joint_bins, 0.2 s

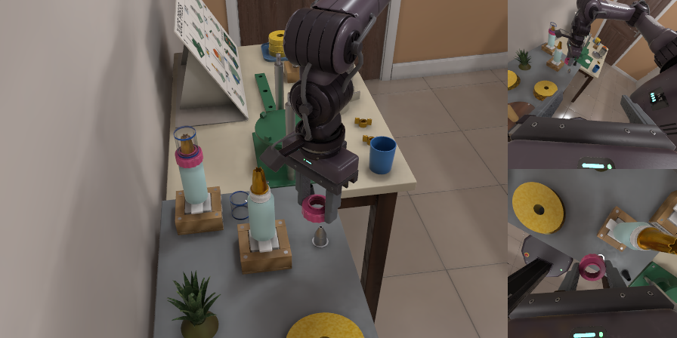R joints 95 63 -107 109 -77 -2 -77, 434 -295 938, 0 0 -100, 55 -84 0, 47. L joints 33 62 -11 142 -66 29 -76, 309 47 1181, -5 -87 -50, -90 -18 39, 110. Torso joints 775. Camera 592 245 1497, -9 -76 -65, -98 16 -6

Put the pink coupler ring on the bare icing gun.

169 125 105 122 122 154 118 87 128 128 128 128 128 128 128 255 128
